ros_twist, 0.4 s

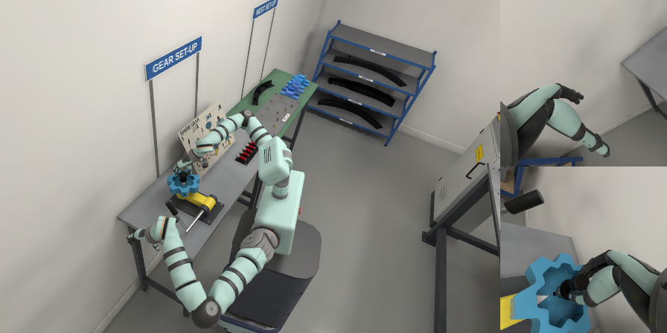R 515 -104 181, 0 0 -100, 90 44 0, 28, tips 12 18 104, 18 58 105, 3 59 105. L 478 333 245, 0 0 -100, -100 0 0, 81, tips 13 10 103, 18 -89 104, 3 -89 105. Base. Camera 98 860 1301, 8 -72 -69, -96 -25 15

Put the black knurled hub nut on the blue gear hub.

right_twist: {linear: {x: -0.002, y: 0.001, z: -0.005}, angular: {x: 0.00, y: 0.00, z: 0.00}}
right_gripper: {position: 0.013}
right_thumb: {thumb_x: 0.000, thumb_y: 0.000, thumb_z: 0.000}
right_index: {index_x: 0.000, index_y: 0.000, index_z: 0.000}
right_middle: {middle_x: 0.000, middle_y: 0.000, middle_z: 0.000}
left_twist: {linear: {x: 0.000, y: 0.000, z: 0.000}, angular: {x: 0.00, y: 0.00, z: 0.00}}
left_gripper: {position: 0.081}
left_thumb: {thumb_x: 0.000, thumb_y: 0.000, thumb_z: 0.000}
left_index: {index_x: 0.000, index_y: 0.000, index_z: 0.000}
left_middle: {middle_x: 0.000, middle_y: 0.000, middle_z: 0.000}
cmd_vel: {linear: {x: 0.000, y: 0.000}, angular: {z: 0.000}}
